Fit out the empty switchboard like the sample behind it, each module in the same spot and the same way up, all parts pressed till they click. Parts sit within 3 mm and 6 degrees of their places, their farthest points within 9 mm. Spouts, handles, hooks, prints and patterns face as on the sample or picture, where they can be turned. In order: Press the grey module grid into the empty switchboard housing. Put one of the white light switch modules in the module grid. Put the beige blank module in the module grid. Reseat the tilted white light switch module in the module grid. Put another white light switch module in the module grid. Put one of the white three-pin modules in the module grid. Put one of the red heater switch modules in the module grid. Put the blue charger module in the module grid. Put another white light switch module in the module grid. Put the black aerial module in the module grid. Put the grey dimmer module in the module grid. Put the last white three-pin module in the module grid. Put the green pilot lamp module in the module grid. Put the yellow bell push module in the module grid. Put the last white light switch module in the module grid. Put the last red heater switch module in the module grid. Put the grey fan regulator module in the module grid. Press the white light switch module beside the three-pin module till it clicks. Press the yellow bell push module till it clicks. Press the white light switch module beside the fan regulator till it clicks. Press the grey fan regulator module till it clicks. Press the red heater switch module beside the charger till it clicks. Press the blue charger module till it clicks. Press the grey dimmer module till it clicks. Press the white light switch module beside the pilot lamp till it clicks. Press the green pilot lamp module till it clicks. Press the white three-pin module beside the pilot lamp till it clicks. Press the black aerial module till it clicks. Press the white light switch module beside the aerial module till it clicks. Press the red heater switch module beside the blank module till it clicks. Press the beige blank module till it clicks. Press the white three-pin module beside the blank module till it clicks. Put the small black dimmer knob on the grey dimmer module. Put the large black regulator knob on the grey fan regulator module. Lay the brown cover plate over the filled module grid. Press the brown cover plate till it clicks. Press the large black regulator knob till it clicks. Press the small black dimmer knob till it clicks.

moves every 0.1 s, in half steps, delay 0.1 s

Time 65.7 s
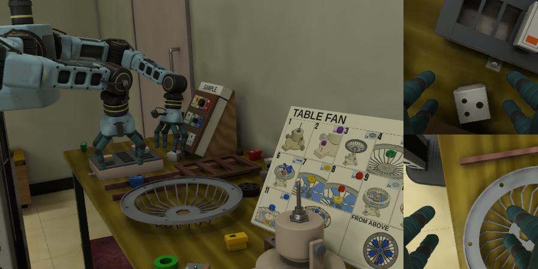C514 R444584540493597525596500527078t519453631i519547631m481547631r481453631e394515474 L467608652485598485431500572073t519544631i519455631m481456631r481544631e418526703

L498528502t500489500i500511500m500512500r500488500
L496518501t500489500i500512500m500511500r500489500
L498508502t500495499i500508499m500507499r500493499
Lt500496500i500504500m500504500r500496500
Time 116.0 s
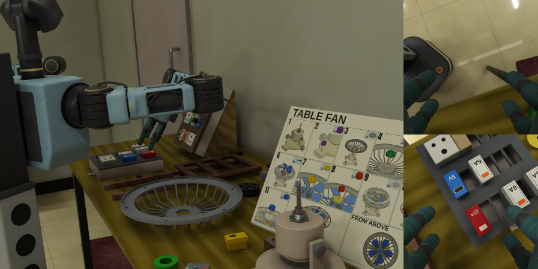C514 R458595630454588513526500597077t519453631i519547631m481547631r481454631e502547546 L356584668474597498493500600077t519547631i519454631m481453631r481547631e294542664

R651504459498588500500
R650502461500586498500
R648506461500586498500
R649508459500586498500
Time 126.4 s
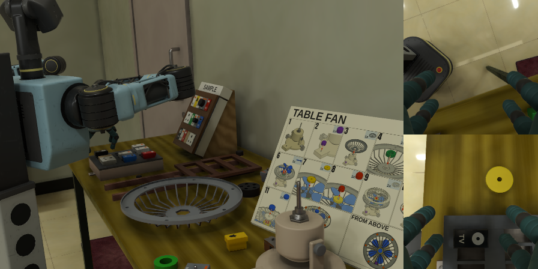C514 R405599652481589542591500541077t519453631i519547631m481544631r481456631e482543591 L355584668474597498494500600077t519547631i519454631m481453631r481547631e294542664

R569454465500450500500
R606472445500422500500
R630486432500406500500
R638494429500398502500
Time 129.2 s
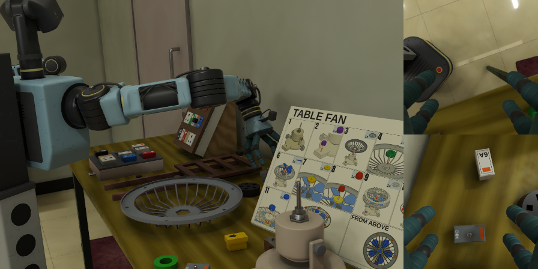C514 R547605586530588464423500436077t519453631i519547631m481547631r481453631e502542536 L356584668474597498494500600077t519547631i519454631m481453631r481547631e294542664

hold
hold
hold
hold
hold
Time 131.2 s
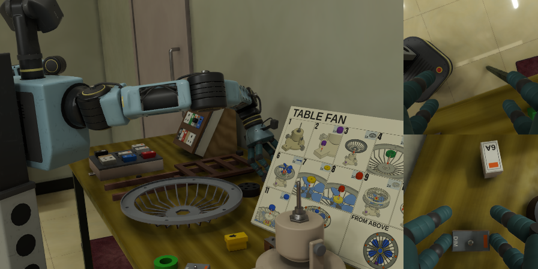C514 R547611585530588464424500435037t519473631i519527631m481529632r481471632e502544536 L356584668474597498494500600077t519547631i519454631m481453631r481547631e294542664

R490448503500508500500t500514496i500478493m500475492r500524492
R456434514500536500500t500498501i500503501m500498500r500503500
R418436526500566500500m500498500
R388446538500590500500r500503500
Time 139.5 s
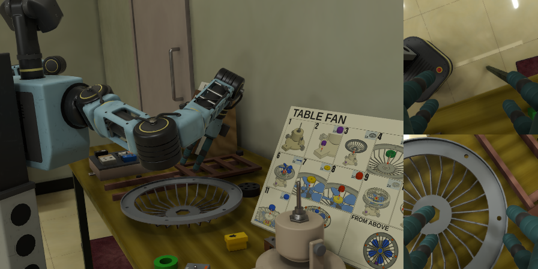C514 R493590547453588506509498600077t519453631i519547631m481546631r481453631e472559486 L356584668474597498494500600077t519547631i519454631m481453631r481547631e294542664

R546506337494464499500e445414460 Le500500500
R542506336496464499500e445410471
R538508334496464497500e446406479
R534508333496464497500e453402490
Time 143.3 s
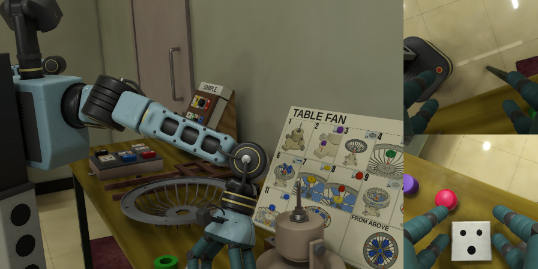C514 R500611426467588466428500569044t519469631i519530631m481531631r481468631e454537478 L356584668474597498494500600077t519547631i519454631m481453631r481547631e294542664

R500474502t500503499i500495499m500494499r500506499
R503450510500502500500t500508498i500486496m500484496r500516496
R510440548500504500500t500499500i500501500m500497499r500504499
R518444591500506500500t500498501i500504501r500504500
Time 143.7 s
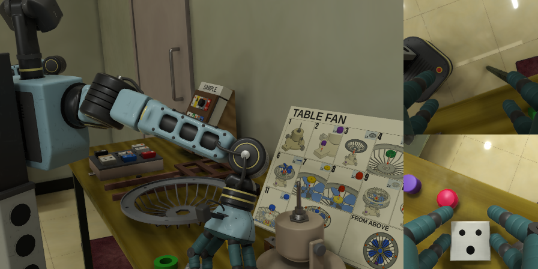C514 R500606426468589466428500569028t519476630i519521629m481529631r481470631e453534478 L356584668474597499494500600077t519547631i519454631m481453631r481547631e294542664

R524456628500506500500m500497500r500505500
R523464646500508500500m500496500
R520472656500508502500m500495499r500506499
R513478659500508502500m500494499r500506499
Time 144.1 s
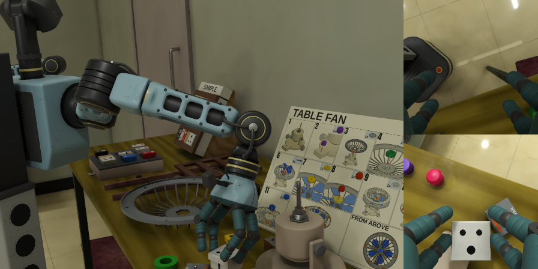C514 R504599447467588467430501572038t519473631i519527631m481531632r481470632e451527480 L356584668474597499494500600077t519547631i519454631m481453631r481547631e295542664

R507482662502508502500m500493499r500507499
R501484662502508500500m500493499
R495484663502508500500m500492499
R489486662502508500500r500508499
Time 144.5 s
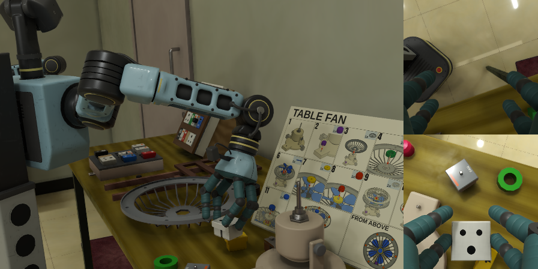C514 R506596473465588468433501574038t519473631i519527631m481530631r481470632e453525481 L356584668474597499494500600077t519547631i519454631m481453631r481547631e295542664

R485488661502508500500m500491498r500508498
R481488661502508500500r500509498
R475488660502508500500m500490498
R469490659502508502500r500510498e553500525
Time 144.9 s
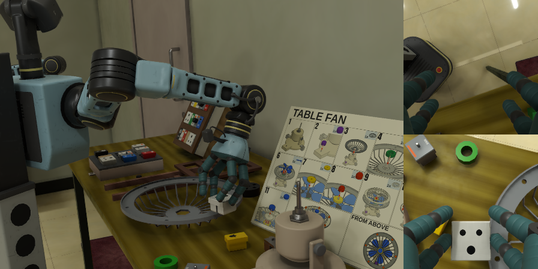C514 R504594500465588469436501577038t519473631i519527631m481530631r481470632e459525483 L356584668474597498494500600077t519547631i519454631m481453631r481547631e294542664

R465490659502508502500m500490498e563504530
R464492649504508503500m500489498
R472494607r500511497
Rm500488498
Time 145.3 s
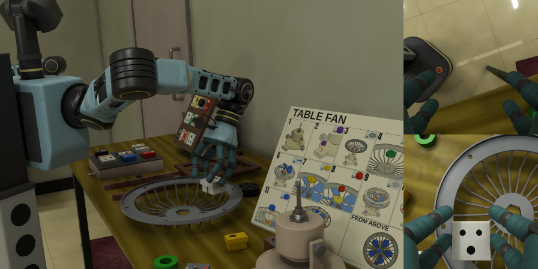C514 R499592526463588470439501579038t519473631i519527631m481530631r481470631e469526488 L356584668474597498494500600077t519547631i519454631m481453631r481547631e294542664

Rr500512497
R496500503502502500500
Rm500487497
Rr500512497
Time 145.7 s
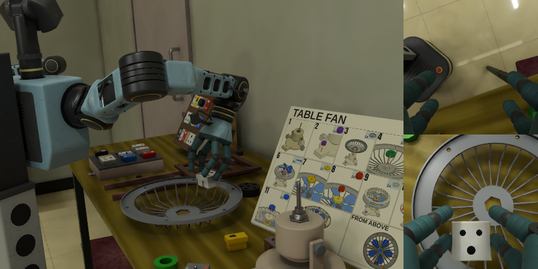C514 R497592530462588472440500580038t519473631i519527631m481530631r481471631e470527489 L356584668474597498494500600077t519547631i519454631m481453631r481547631e294542664

Rm500486497r500513497
R498498502
R487496539500502500500m500485497r500514497
R472494587500504500500
R459494628500506500500
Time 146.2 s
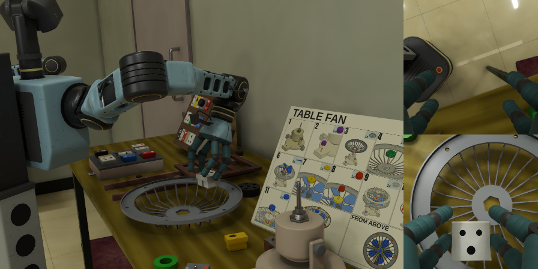C514 R496592533462588472441500580038t519473631i519527631m481529631r481471631e473529490 L356584668474597498494500600077t519547631i519454631m481453631r481547631e294542664

R449492647500506500500m500484496r500515497
R442492650500508500500
R438492649502508500500
R434494647502508500500m500483496r500516497
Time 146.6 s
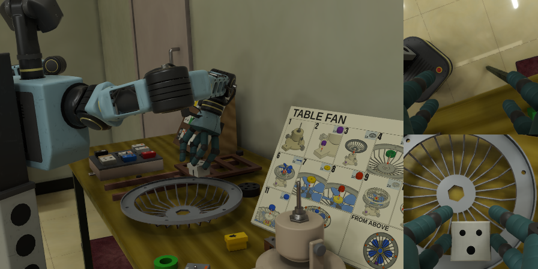C514 R488591557462588472443501582038t519473631i519527631m481529631r481471631e488542502 L356584668474597498494500600077t519547631i519454631m481453631r481547631e294542664

R432494646504508501500
R426494646502508500500r500517496e558610645
R423494645502508500500m500483496e543576653
R419494643502508500500m500482496r500518496e531532651
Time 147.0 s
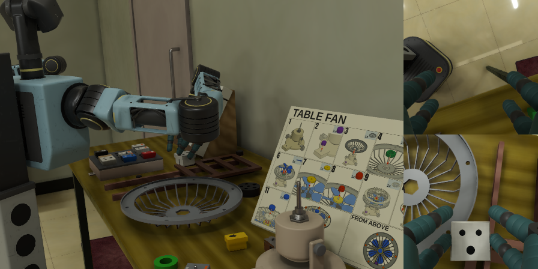C514 R478590581461588474447501585038t519473631i519527631m481529631r481471631e499561524 L356584668474597498494500600077t519547631i519454631m481453631r481547631e294542664

R415494640502508500500e519502648
R411494638502508500500m500482495r500519495e510476640
R408494633502508500500e498474639
R406496631502508500500m500481495
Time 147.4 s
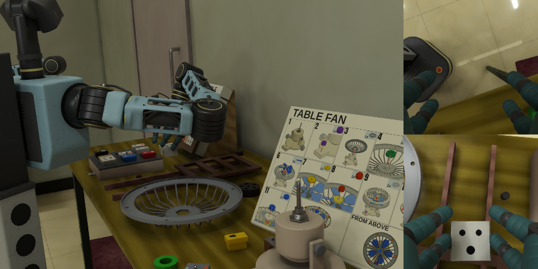C514 R464589605459588476450501587038t519473631i519527631m481529631r481471631e501560549 L356584668474597498494500600077t519547631i519454631m481453631r481547631e294542664

R403498628502508500500r500520495
R397500624502508500500
R393502621504510499500
R388504614504510499500m500480495r500521495
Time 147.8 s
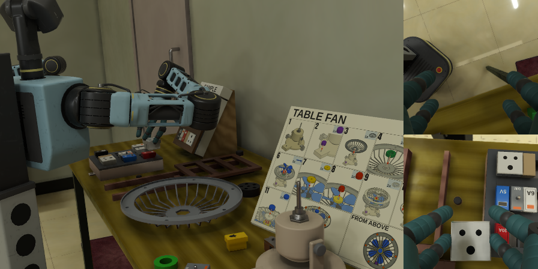C514 R448589626458588477453501588038t519473631i519527631m481529631r481471631e495560572 L356584668474597498494500600077t519547631i519454631m481453631r481547631e294542664

R387504610504510501500m500480494r500521494e429490614
R393510597502508500500
R402514584502508500500r500522494
R424522561m500479494
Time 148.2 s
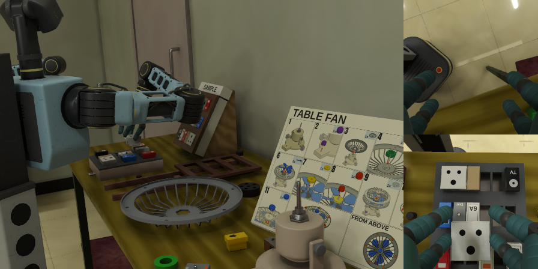C514 R429590644457588479457501591038t519473631i519527631m481529631r481471631e483559590 L355584668474597498494500600077t519547631i519454631m481453631r481547631e294542664

R446526541
R469522520504504501500r500523493
R487514508
Rm500478494
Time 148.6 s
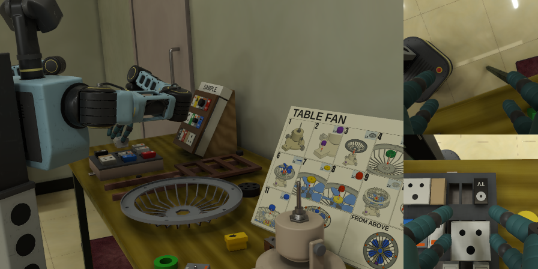C514 R420594651457588480460501591038t519473631i519527631m481529631r481471631e478560594 L355584668474597498494500600077t519547631i519454631m481453631r481547631e294542664

Rr500524493
Rm500478493
Rr500524492
Rm500477493
Rr500525492
R501498494
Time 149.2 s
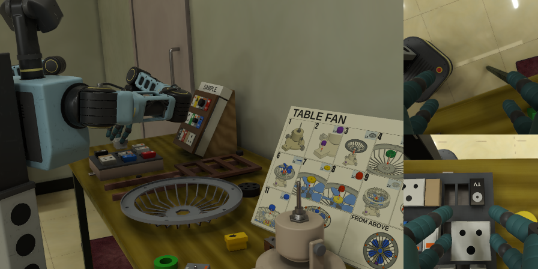C514 R420595652457588481460500592038t519473631i519527631m481529631r481471631e478560594 L355584668474597498494500600077t519547631i519454631m481453631r481547631e294542664

Rm500476493r500525492
hold
Rm500476492r500526492
hold
Rm500475492r500526491
hold
R500502498r500527491
R500510498
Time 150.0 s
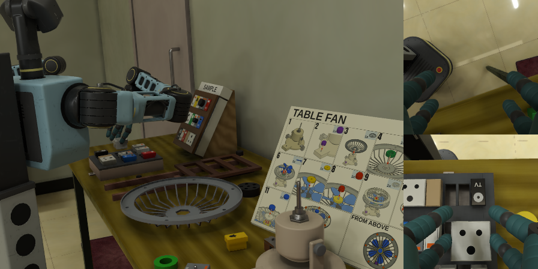C514 R420595651457588481460500592038t519473631i519527631m481529631r481471631e478560594 L355584668474597498494500600077t519547631i519454631m481453631r481547631e294542664

R500516498500498498500m500474492
R500522498m500474491
R501524496
R501524496r500528491
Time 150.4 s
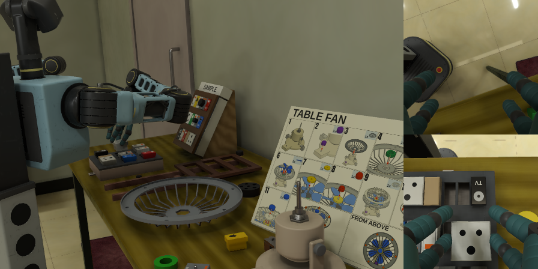C514 R420598651458589481459500591038t519473631i519527631m481529631r481471631e477561594 L355584668474597498494500600077t519547631i519454631m481453631r481547631e294542664

R503522496m500473491r500528490
R502520498
R500520498
R500522498r500529490
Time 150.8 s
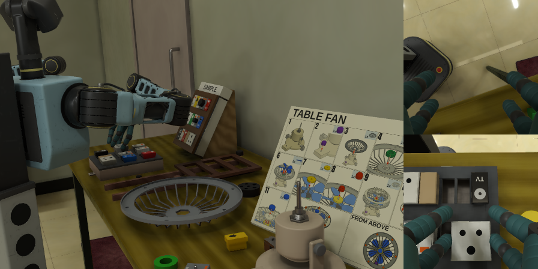C514 R420601651458589481459500591038t519473631i519527631m481529631r481471631e477563594 L355584668474597498494500600077t519547631i519454631m481453631r481547631e294542664

R501520496m500472490
hold
hold
Rm500471490r500529490
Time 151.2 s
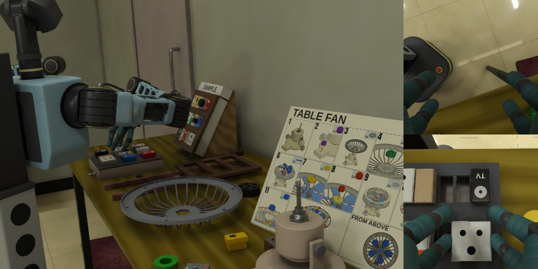C514 R420604651458589481459500591038t519473631i519527631m481529631r481472631e477564594 L355584668474597498494500600077t519547631i519454631m481453631r481547631e294542664

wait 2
Rt500490500i500510500m500480493r500521493
R500502498t500485500i500514500m500486496r500514496
Ri500513500m500488496r500512496
Rm500490497r500509497
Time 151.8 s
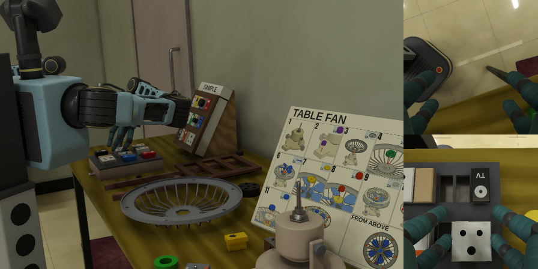C514 R420604651458589481459500591058t519462631i519536631m481530631r481471631e477564594 L355584668474597498494500600077t519547631i519454631m481453631r481547631e294542664

Rm500492498r500507498
Rm500495499r500505499
R501492496m500497500r500503500
R501484496m500499500r500501500
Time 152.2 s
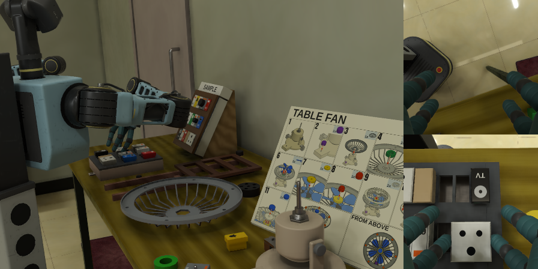C514 R420604651458589481459500591067t519458631i519541631m481530630r481470630e477564594 L355584668474597498494500600077t519547631i519454631m481453631r481547631e294542664

R500474498m500501500r500498500
R500468498m500502500r500496500
R501474496m500506501r500493501
Rm500509501r500491501
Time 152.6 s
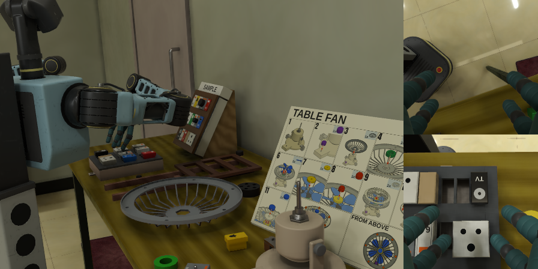C514 R420600651458589481459500591067t519458631i519541631m481533631r481467631e477562594 L355584668474597498494500600077t519547631i519454631m481453631r481547631e294542664

Rm500509501r500492501
Rm500506500r500494500
hold
hold
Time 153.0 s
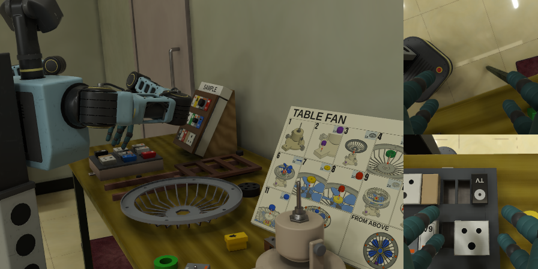C514 R420599651458589481459500591067t519458631i519541631m481541631r481459631e478562594 L355584668474597498494500600077t519547631i519454631m481453631r481547631e294542664

R510486483t500495500i500506500m500506500r500494500e513492490 L508494515500498502500
R525474465502500498500m500506500e532486474 L517490537499496506500
R546464437503500496500e553486450 L531500569498494512500
R568464414503500494500i500502500e568488426 L542518592500494516500
R580464394503500492500e574486409 L548538609500494518500
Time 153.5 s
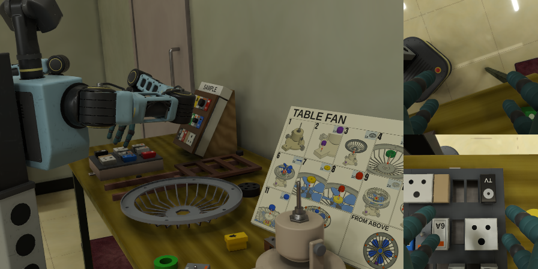C514 R425595645459589482460500592077t519454631i519547631m481546631r481454631e485560587 L358584676470595496491501600077t519547631i519454631m481453631r481547631e301539669

R588466382503500490500 L551552618502492518500
R591468377501500490500 L551560620502492518500
R593470375501498490500 L547566615502492516500
R593472373501498490500 L541566600502494514500
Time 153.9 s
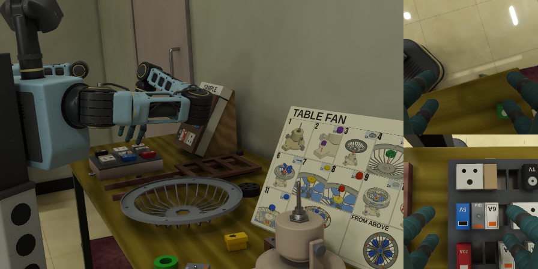C514 R439590627463592485460499592077t519453631i519547631m481547631r481454631e497558568 L366592695460591493486502599077t519547631i519454631m481453631r481547631e318538676

R593474373501498490500 L536564581503496510500
R593476373501500490500 L525558556503498508500
R591478375501500490500 L516550534e545512508
R591480375501500490500 L506534517
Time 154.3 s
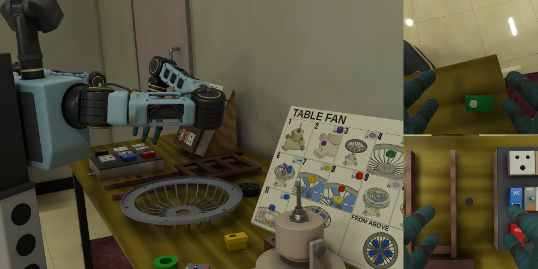C514 R455586607469594488460499592077t519453631i519547631m481547631r481453631e502555543 L372602708454588491483501599077t519547631i519454631m481453631r481547631e330541680

R589482378501498490500 L501516506
R581488388499498490500
R569492402499498492500
R556498425499500492500
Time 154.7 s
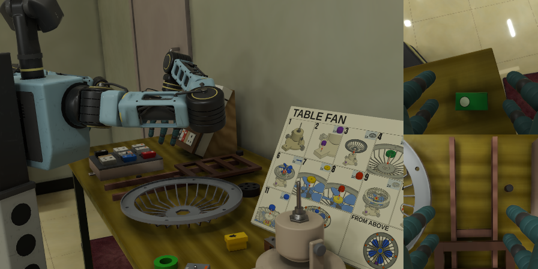C514 R470583588473596490460499592077t519453631i519547631m481547631r481453631e498551519 L373605710454588492483500599077t519547631i519454631m481453631r481547631e331541680

R541504445
R525506465
hold
hold
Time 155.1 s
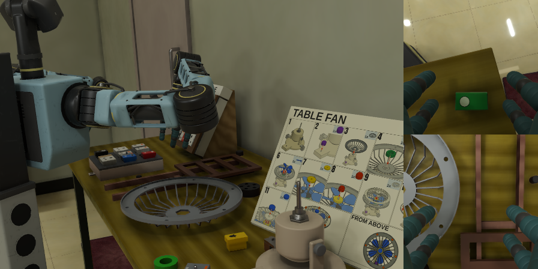C514 R477584579476597490460500592077t519453631i519547631m481547631r481453631e494549510 L373605710454588492484500599077t519547631i519454631m481453631r481547631e331541680

hold
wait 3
R498498500
R496500501
hold
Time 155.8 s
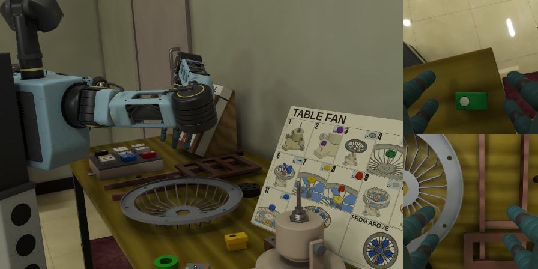C514 R477584579476597489460500592077t519453631i519547631m481547631r481453631e494549510 L373606710454588492484500599077t519547631i519454631m481453631r481547631e331541680

hold
hold
hold
L496512499500498500500t500487501i500512500m500512500r500489500
L494526501
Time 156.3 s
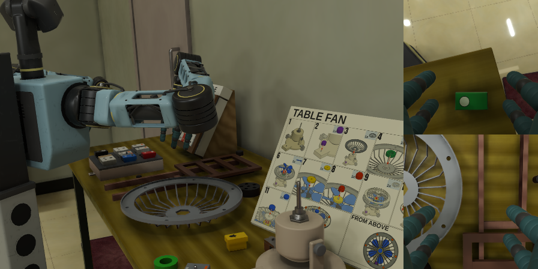C514 R477584579476597489460500592077t519453631i519547631m481547631r481453631e494549510 L373606710454588492483500599073t519544631i519455631m481455631r481545631e331541680

L494532501t500488500i500511500m500512500r500489500
L496528501500498500500t500488500i500512500m500512500r500489500
Lt500495500i500510500m500510500r500489500
Lt500495500i500505500m500505500r500495500
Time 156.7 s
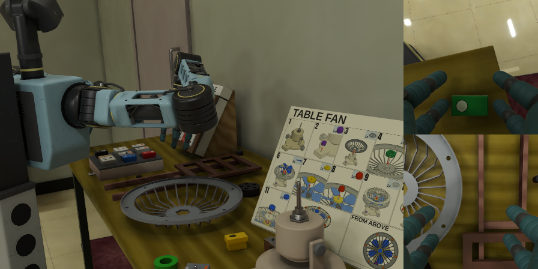C514 R477584579476597489460500592077t519453631i519547631m481547631r481453631e494549510 L372611710454588491482500598043t519529631i519470631m481470631r481531632e332543680

Lt500497500i500504500m500504500r500495500
L498496498t500494498i500506498m500507498r500493498
L500474498t500490497i500515496m500516496r500484496
L505450493500494500500t499500500i500501500m500503500r500496500
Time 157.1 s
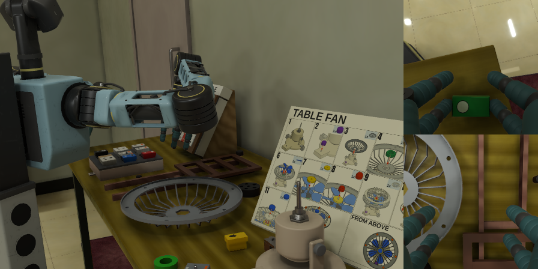C514 R477584579476597489460500592077t519453631i519547631m481547631r481453631e494549510 L372610710454588492482500598029t519523630i519477630m481472631r481529631e331543680

L525432465500474500500r500496500
L547428432500452500500m500503500e519470496
L571434402500430500500r500495499e533464496
R500498498 L583446386498418500500i500498500m500505499r500495499e535466496
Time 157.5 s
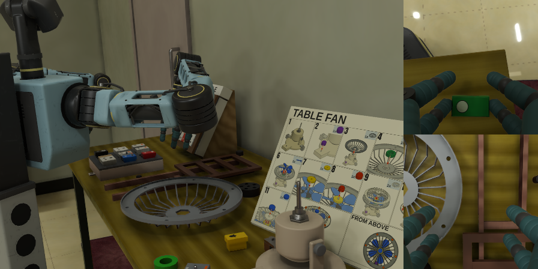C514 R476584579476597489460500592077t519453631i519547631m481547631r481453631e494549510 L379599702457589482461500592034t518525631i519475631m481471632r481529632e333539680

L590456379498410500500t501501500m500506499r500494499e531478498
L593464375498408500500r500494499e523482497
L595468375498406500500m500507499r500493499e518490498
L595472373496406499500e512490498
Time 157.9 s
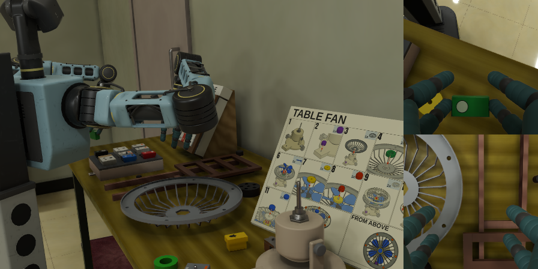C514 R477584579476597489460500592077t519453631i519547631m481547631r481453631e494549510 L395593681471589464421499562036t519526631i519474631m481471632r481529632e337535679

L597478374496404499500m500508498r500492498e510496499
L599482374496404499500e506496499
L599488376498404500500m500509498e510490497
L599494378498406498500r500491498e515484496
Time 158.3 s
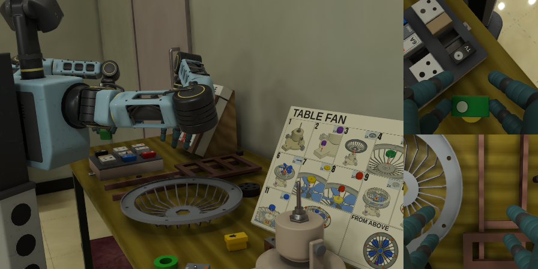C514 R477584579476597489460500592077t519453631i519547631m481547631r481453631e494549510 L412590661493589455401499513036t519526631i519474631m481471631r481528631e339533679

L589502389498412498500m500510498e519482494
L577510403496422497500r500490498e519484494
L556524429496442497500e519492496
L536530454497462496500m500511498e516498498
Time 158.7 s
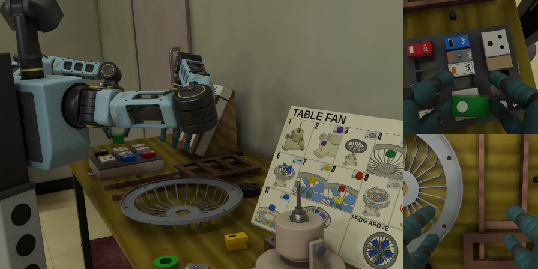C514 R477584579476597489460500592077t519453631i519547631m481547631r481453631e494549510 L426591644514589456405499468036t519526631i519474631m481471631r481528631e343530678

L517526476r500489498
Lm500512497
Lr500488497
L498500498500498500500m500513497
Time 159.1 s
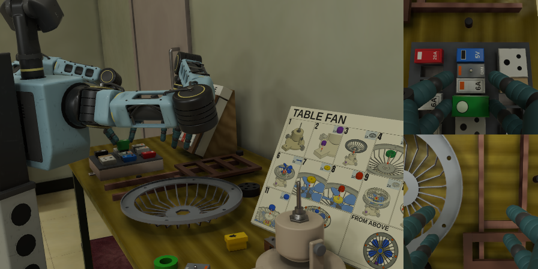C514 R477584579476597489460500592077t519453631i519547631m481547631r481453631e494549510 L428594641519588457408500460036t519526631i519474631m481472631r481528631e344530678

hold
Lm500513497r500487497
L498500500
Lm500514497r500486497
hold
L498500502
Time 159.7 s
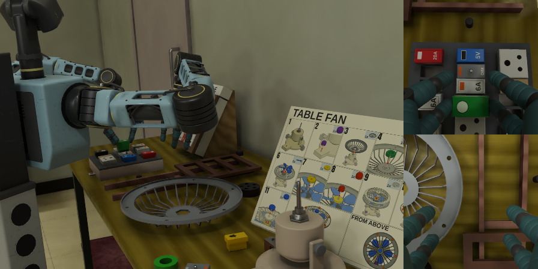C514 R477584579476597489460500592077t519453631i519547631m481547631r481453631e494549510 L429595641519588457408500460036t519526631i519474631m481472631r481528631e344530678

Lm500515496r500485496
hold
Lr500484496
Lm500516496
hold
Lm500517496r500483496
L498504500
L496512497502500498500
L496520497m500518496r500482496
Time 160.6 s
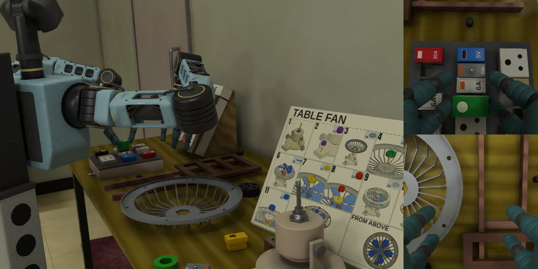C514 R477584579476597489460500592077t519453631i519547631m481547631r481453631e494549510 L429595641519588457408500460036t519526631i519474631m481472631r481528631e344531678

L496524497
L496524499r500482495
L498524500r500481495
L498522500m500519495
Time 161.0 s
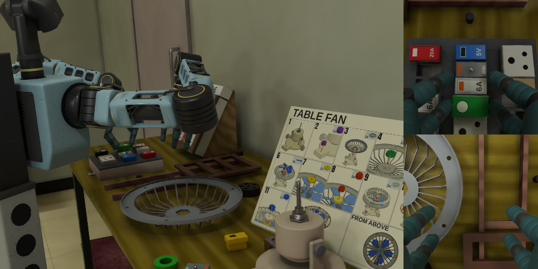C514 R477584579476597489460500592077t519453631i519547631m481547631r481453631e494549510 L428600641519589458408501460036t519526631i519474631m481472632r481528631e345532678

L498522500
L498520500r500480494
L498520500m500520494
L498518500
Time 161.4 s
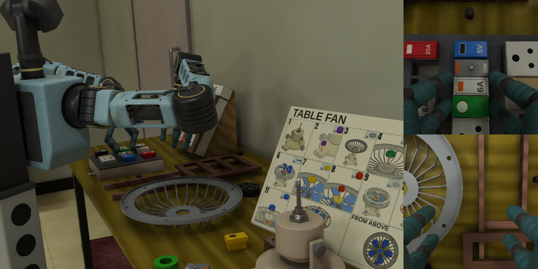C514 R477584579476597489460500592077t519453631i519547631m481547631r481453631e494549510 L429603641519589458408501460036t519526631i519474631m481472631r481528631e345534678

L498516500r500480494
Lm500521494
Lr500479494
hold
